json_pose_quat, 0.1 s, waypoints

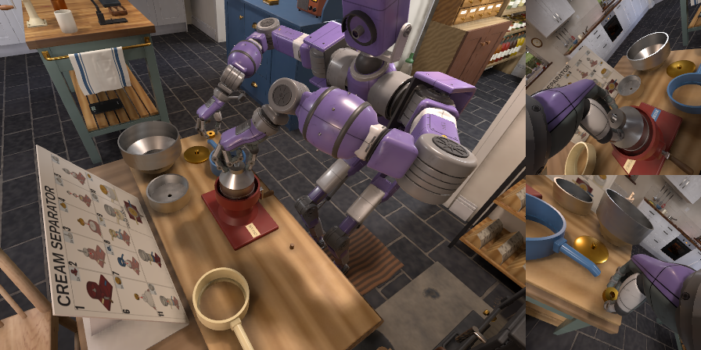R 448 -359 27, 0 0 -100, 100 -6 0, 24, tips 15 27 124, 24 65 126, 6 66 125, -10 40 62. L 542 27 198, 4 1 -100, -86 50 -3, 41, tips 14 -19 125, 24 -75 125, 6 -75 126, -10 -43 56. Base. Camera 788 495 667, -41 -60 -69, -84 54 4
{"right": {"position": [0.448, -0.359, 0.027], "rotation": [0.002, 0.728, 0.686, 0.000], "gripper": 0.024, "thumb": [0.015, 0.027, 0.124], "index": [0.024, 0.065, 0.126], "middle": [0.006, 0.066, 0.125], "ring": [-0.010, 0.040, 0.062]}, "left": {"position": [0.542, 0.027, 0.198], "rotation": [0.018, -0.499, 0.866, -0.006], "gripper": 0.041, "thumb": [0.014, -0.019, 0.125], "index": [0.024, -0.075, 0.125], "middle": [0.006, -0.075, 0.126], "ring": [-0.010, -0.043, 0.056]}, "base": [0.000, 0.000, 0.000]}

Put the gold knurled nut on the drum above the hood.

{"right": {"position": [0.448, -0.359, 0.028], "gripper": 0.009, "thumb": [0.016, 0.041, 0.121], "index": [0.023, 0.057, 0.124], "middle": [0.006, 0.060, 0.123], "ring": [-0.010, 0.040, 0.059]}, "left": {"gripper": 0.047, "thumb": [0.014, -0.016, 0.125], "index": [0.024, -0.077, 0.125], "middle": [0.006, -0.078, 0.125], "ring": [-0.010, -0.042, 0.062]}}
